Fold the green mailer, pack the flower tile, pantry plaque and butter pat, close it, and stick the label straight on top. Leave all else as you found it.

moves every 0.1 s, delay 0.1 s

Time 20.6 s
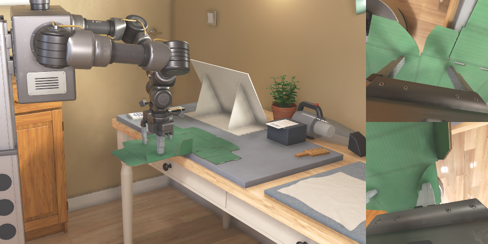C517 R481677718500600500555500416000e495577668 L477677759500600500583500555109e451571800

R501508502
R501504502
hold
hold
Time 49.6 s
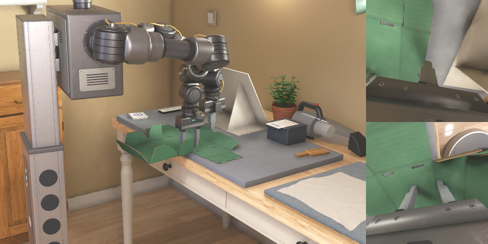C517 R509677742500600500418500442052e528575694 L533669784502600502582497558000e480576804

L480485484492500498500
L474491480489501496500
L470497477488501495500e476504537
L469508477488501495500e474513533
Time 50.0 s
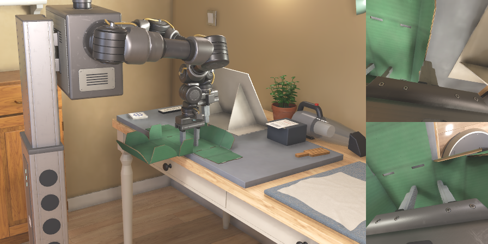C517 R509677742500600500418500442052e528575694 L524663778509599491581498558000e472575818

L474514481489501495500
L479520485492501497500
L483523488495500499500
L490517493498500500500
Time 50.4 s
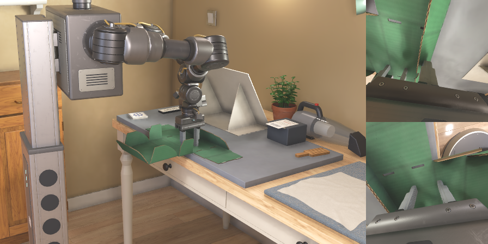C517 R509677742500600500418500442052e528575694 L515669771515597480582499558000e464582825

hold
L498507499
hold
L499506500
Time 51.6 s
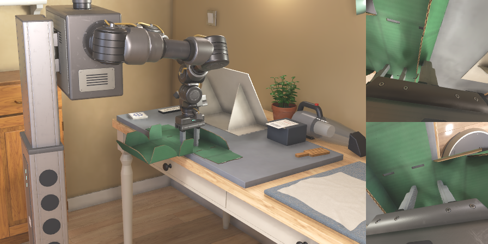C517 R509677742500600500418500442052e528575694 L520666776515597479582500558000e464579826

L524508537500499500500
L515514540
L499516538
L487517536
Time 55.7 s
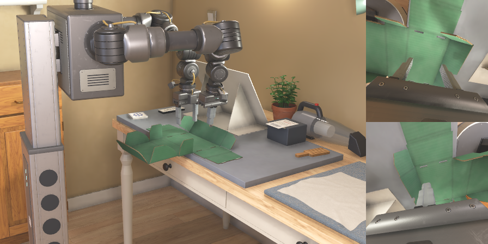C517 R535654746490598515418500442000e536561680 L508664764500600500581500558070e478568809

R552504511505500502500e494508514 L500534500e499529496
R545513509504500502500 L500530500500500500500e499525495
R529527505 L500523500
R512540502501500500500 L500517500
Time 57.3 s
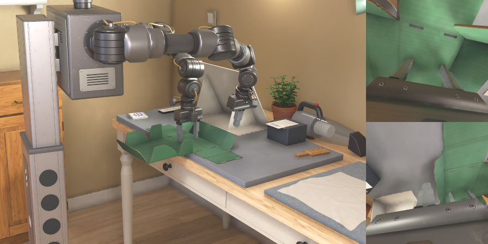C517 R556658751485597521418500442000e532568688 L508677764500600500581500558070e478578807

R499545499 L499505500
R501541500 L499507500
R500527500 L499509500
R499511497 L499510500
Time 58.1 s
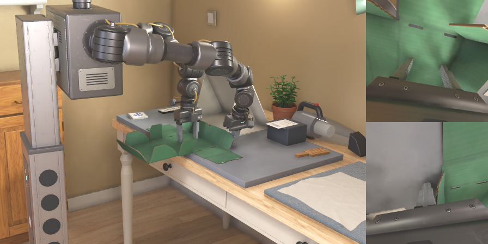C517 R550676742486597521418500442000e535577677 L508677764500600500581500558070e478578807

R477500482
R473501489
R471501497
R470501506
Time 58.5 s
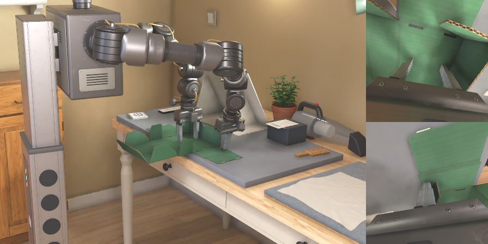C517 R540676735486597521418501443000e538577669 L508677764500600500581500558070e478578807

R473501513
R478500518
R486500521
R492500523
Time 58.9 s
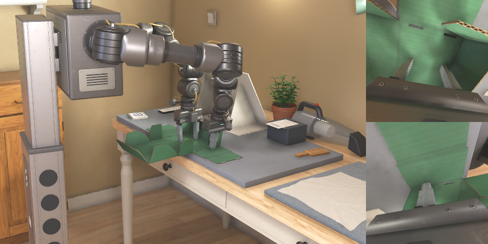C517 R530676740486597521418500442000e537578673 L508677764500600500581500558070e478578807

R497501523e492499523
R501500522
R505500519
R507500516
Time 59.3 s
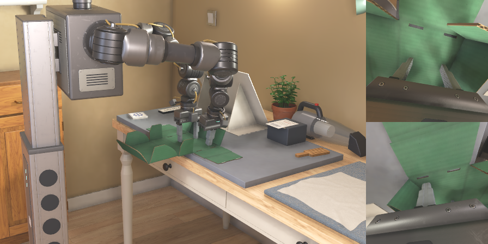C517 R529676749485597521418500442000e533578682 L508677764500600500581500558070e478578807

R506500510
hold
hold
hold
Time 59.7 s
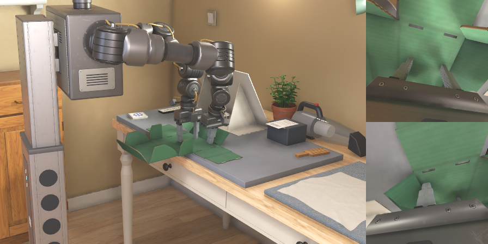C517 R530676752485597521418500442000e532578684 L508677764500600500581500558070e478578807

R500500483
R500499465
R506494457
R512486460500499500528
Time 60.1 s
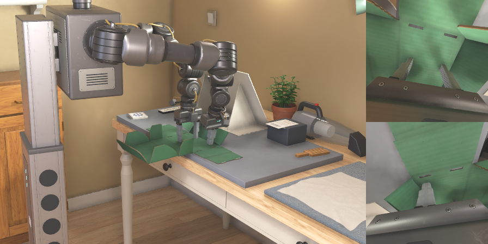C517 R530675743486597521418500442000e537577673 L508677764500600500581500558070e478578807

R504475466500495500500e512476464
R491469470500490498500e510470471
R478472475500477494500
R471481479499465490500
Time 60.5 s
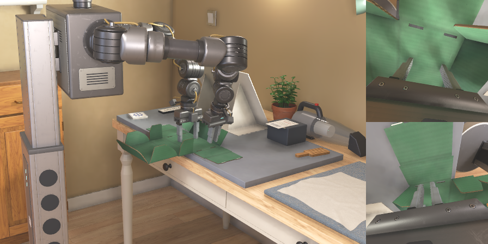C517 R529665729486597520424503435028e541566661 L508677764500600500581500558070e478578807

R468486482498457489500
R467488483498456490500
R466489484497455491500e495479519
R466492484497455491500e493481524
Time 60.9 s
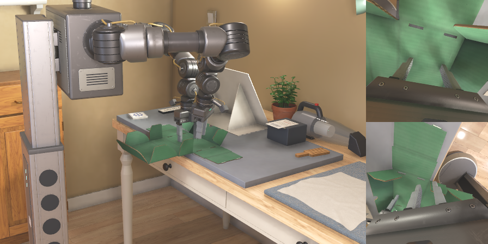C517 R515658722492599512475510404028e540558665 L508677764500600500581500558070e478578807

R464498487496456493500e490486532
R463504491495457494500
R466513494495461495500
R471521496496466496500
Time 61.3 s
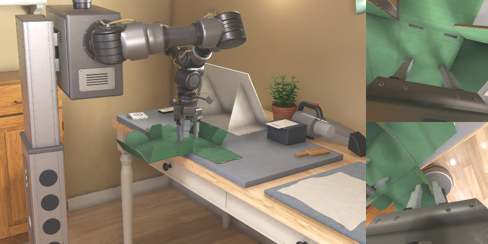C517 R500658717498600503537504407028e536555679 L508677764500600500581500558070e478578807

R482528498497480498500
R494534499
R500537500
R502535500500500500472
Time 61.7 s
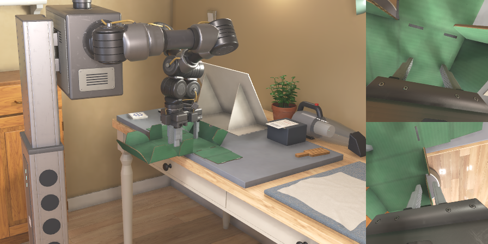C517 R494670716501600500558499419028e533566686 L508677764500600500581500558070e478578807

R501522500
R501509500e500505500
R501501501e500498501
R502501500500500500500e501497500
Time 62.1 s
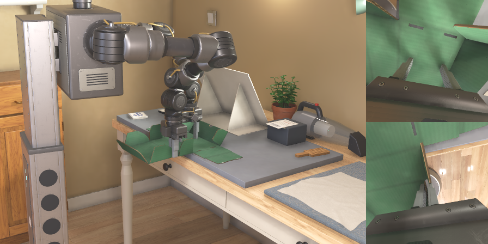C517 R494678716500600500559500419003e532571686 L508677764500600500581500558070e478578807

Re501499499
R502500500
R503496500
R504490501
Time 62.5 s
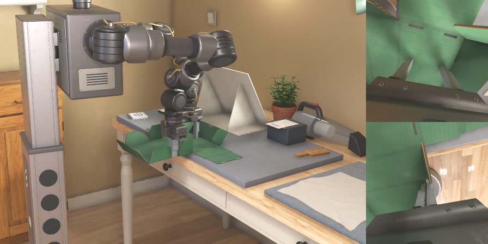C517 R494677716500600500559500419002e533571686 L508677764500600500581500558070e478578807

R506485503
R508482505
R511481507 L498511500500501500500
R513480509
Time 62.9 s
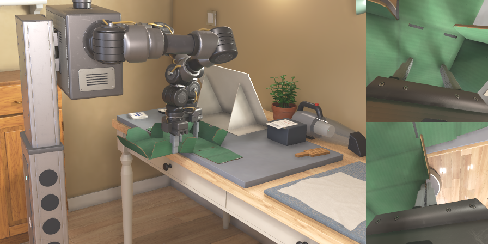C517 R495672716499600499559500419002e533565685 L508677764500600500581500559070e478578807

R515481512
R517483513
R519486515
R520488516
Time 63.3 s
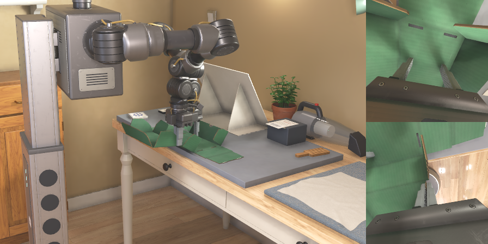C517 R499665719498600498559499419003e534559684 L508677764500600500581500559069e478578807

R521492517
R522496518
R521501518
R518506516e498501504
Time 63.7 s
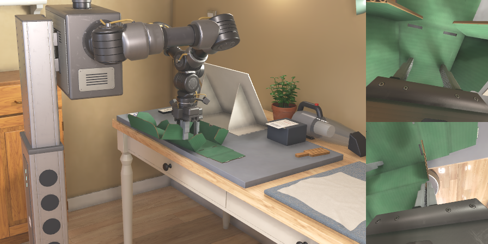C517 R505661723498600497560499420003e534556683 L508677764500600500581500558068e478578807

R514510513
R510513510
hold
hold
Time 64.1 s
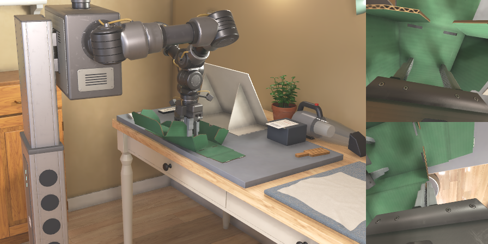C517 R508660725500600499560499420003e534554684 L508677764501600500582499558067e478578807

hold
R503511505501502500511
R502508504501502500525
R500505502
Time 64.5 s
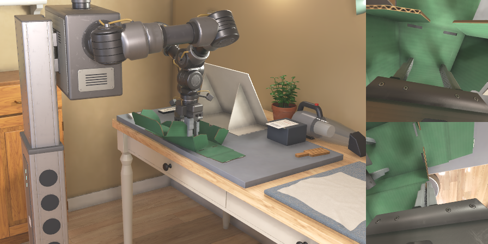C517 R508660725500600499560499420009e534554684 L508677764500600500582500558068e478578807

R495502498501502500500
R484503488
R471511479
R469523478
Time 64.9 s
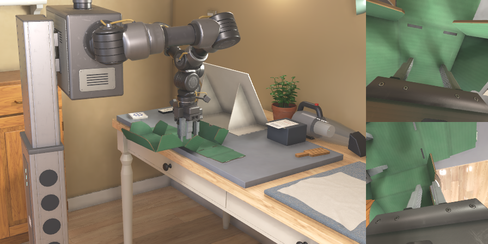C517 R502663721500600500558500419028e534557684 L508677764500600500582500558068e478578807

R476532483
R486535489e496530506
R492532494
R497520498
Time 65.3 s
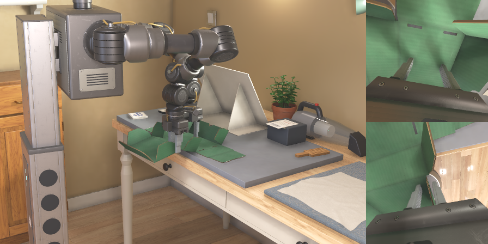C517 R494676716500600500558500419028e533569686 L508677764500600500582500558068e478578807

hold
R501501501
R501501501500500500472
hold
hold
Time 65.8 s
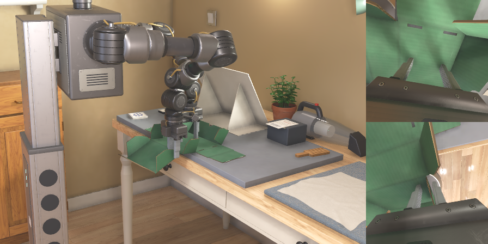C517 R494678716500600500558500419021e533571686 L508677764500600500582500558068e478578807

hold
R501500501500500500500 L501501501500500500500
hold
hold
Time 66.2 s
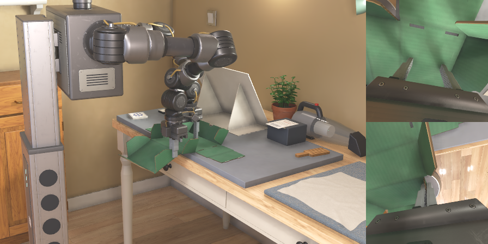C517 R494678715501600499559499419002e533571686 L508677764500600500582500558070e478578807

R500501499
hold
hold
hold
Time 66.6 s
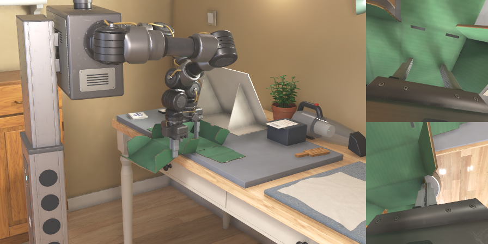C517 R494678715500600499559499419002e533571686 L508677764500600500582500558070e478578807

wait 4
R500500500500500500510 L500502500500499500500
R500499500500500501514 L500504500
R500499500500499501500 L500505500500498500500
R501499501501499500500 L500507500
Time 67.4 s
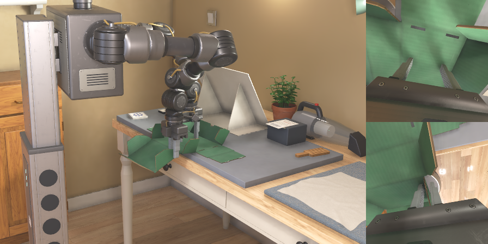C517 R494677715500600499559500420016e533570685 L508677764500600500581500559070e478578807

R503498502504499495500 L500509499500498500500
R505497504507500491500 L500510499500498500500
R506497505509500489500
R507498504509500489500e496507505
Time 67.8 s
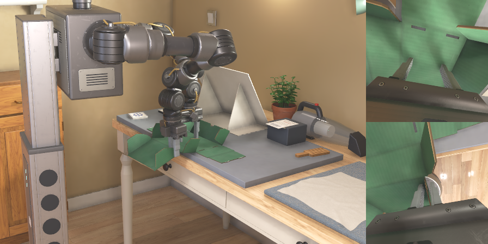C517 R496676716510599508560500420016e532570687 L508677764500600500581500559070e478578807

R506500503508500489500e496515504
R504503502508500490500e494517506
R502505501507500490500e491516513
R502505501507500491500e487513516
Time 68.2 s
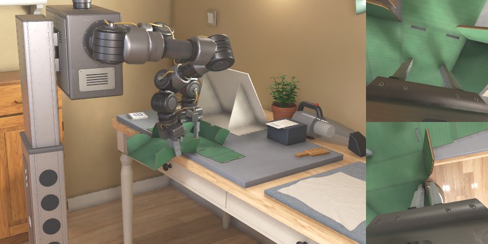C517 R497676717525595519560500420016e530576689 L508677764500600500581500559070e478578807

R501504501504500494500
R502502501
hold
R502501500500500500484
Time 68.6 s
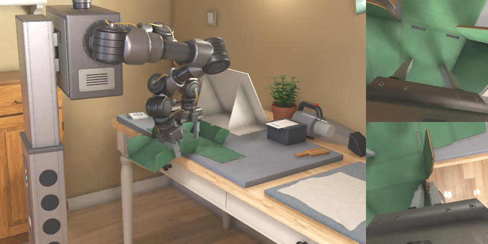C517 R497677717530593522560500420016e528578693 L508677764500600500581500559070e478578807

hold
hold
hold
R502500501499500501500
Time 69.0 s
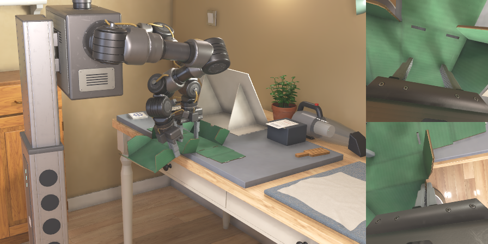C517 R497677717530593523560500420002e528578693 L508677764500600500581500559070e478578807

R502495501495500506500
R503489501491500511500
R504485502490501514500
R505485503490501515500
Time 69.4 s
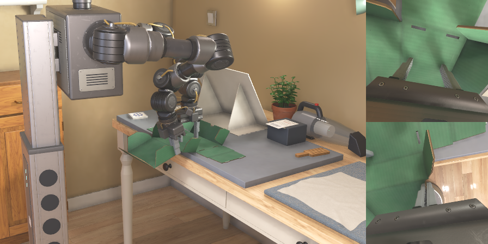C517 R497673717518598512560499420002e532572687 L508677764500600500580500559070e478578807

R507485505490500515500
R508485506491500513500
R510485508495500508500
R512486510
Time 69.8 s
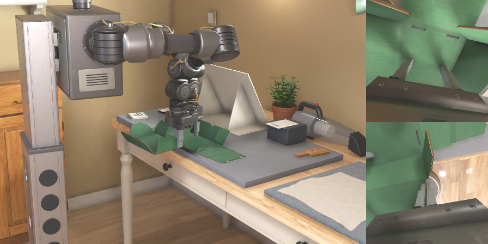C517 R500667719500600499560500420002e535564682 L508677764500600500580500560070e478578807

R515488512
R516490513
R517493514
R518496515501501499500
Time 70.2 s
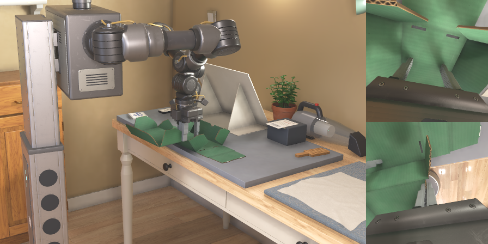C517 R504662722499600499560500420002e535560681 L508677764500600500580500560070e478578807

R518500515
R518503514e499499502
R516507513e499500503
R514509511
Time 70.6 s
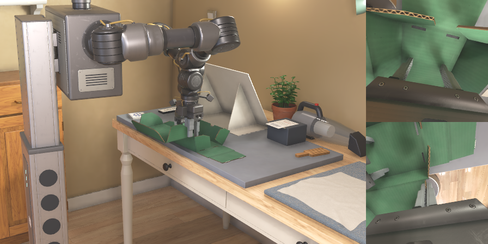C517 R509660726500600499560499420002e535558682 L508677764500600500580500560070e478578807

R510510508
R505511505
hold
hold
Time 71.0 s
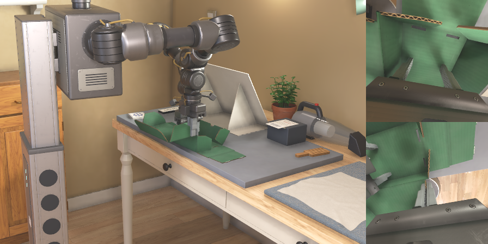C517 R511660727500600499560499420002e534558683 L508677764500600500580500560069e478578807

L501487500500499500520
L502464501
L505446503
L501446506500500500533e496459512
